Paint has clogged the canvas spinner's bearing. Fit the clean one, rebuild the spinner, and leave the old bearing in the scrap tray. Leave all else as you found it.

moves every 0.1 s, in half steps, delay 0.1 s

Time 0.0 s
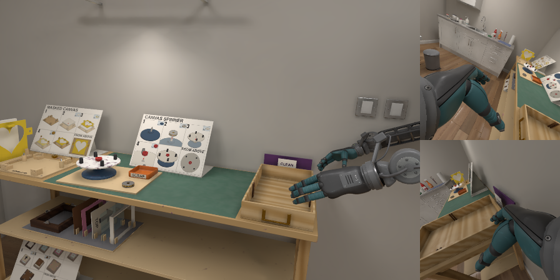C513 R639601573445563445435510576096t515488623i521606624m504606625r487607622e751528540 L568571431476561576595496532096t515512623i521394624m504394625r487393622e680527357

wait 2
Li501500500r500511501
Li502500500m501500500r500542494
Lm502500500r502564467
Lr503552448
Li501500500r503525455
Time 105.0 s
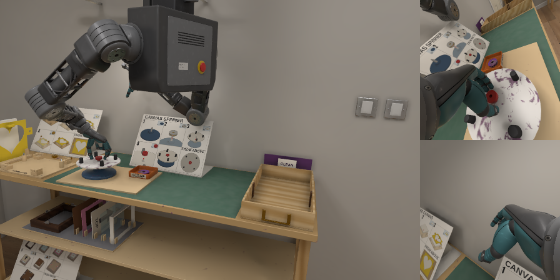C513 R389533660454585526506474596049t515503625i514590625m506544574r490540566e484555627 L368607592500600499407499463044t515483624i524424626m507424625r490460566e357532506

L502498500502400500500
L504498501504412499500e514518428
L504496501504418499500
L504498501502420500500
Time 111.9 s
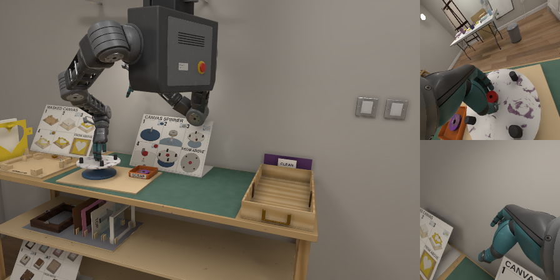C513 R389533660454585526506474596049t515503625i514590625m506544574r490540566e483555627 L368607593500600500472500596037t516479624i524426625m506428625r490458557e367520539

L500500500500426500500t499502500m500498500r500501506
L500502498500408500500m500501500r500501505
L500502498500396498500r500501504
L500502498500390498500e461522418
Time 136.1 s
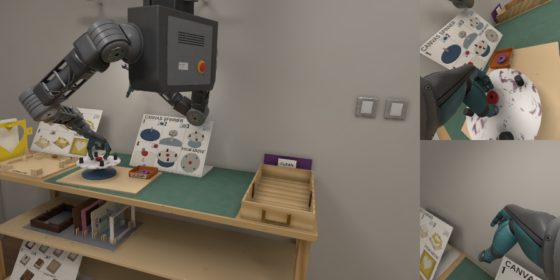C513 R389533660454585526506474596049t515503625i514590625m506544574r490540566e484554627 L368607593500600500413500451043t515482624i524424625m506425625r490459566e356533500

L500502500500504500500t500489500i500511500m500510500
Lt501490499i499505499m500504499
L500500500500504500500t500497500i499504500m500503500
L500500500500504500500i500505500m500504500
L500500500500506500500i500503501m500503501
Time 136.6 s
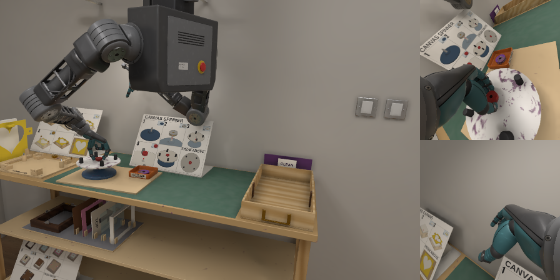C513 R389533660454585526506474596049t515503625i514590625m506544574r490540566e484554627 L368608592500600500412500453030t515475624i523430625m506430624r490459566e356533500

L500500500500508500500t500502500i500505500m500504500
L500500500500522500500t501488498i499505498m500504498
L500502500500540500500t503472492i498513496m500512495r500500497
L498502500500564500500t505460483i497520492m499517492
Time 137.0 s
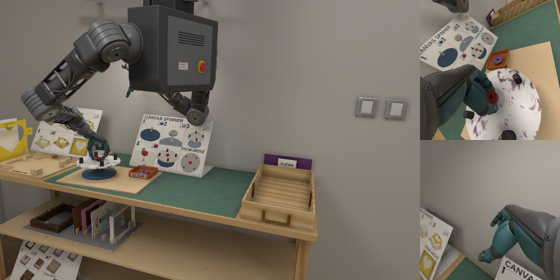C513 R389533660454585526506474596049t515503625i514590625m506544574r490540566e484554627 L369608593500600500408500461027t515476624i524434625m506434625r490459566e356532503

L500502498500584500500t503468487i498517494m499514494r500500497
L502502498498590500500t503470488i498519494m499515494r500500497
L502502498498590500500t502472490i498518494m500513495e522472589
L502502498498590500500t500475491i499515495m501511496r500500497
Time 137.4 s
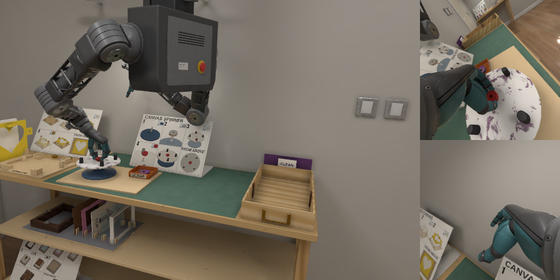C513 R389533660454585526506474596049t515503625i514590625m506544574r490540566e484555627 L368608593500600500403500524022t518472624i523434625m505437624r490459561e361528524

L499502496500590502500t496479493i499513496m501507497r500499497
L497502495500590502500t493484495i500511497m501504498
L497500495498590502500t490487496i500509498m501502499r500499497
L495500495498590502500t487489497i499508498m502500500
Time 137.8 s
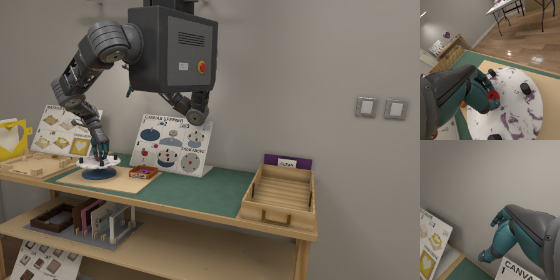C513 R389533660454585526506474596049t515503625i514590625m506544574r490540566e484555627 L369608593501600501432500573021t523472624i524433625m504438624r490458558e365525534

L493498493498582502500i499511497r500499498e507482523
L491498494498552502500t490489497
Lt495488496m501502499
hold
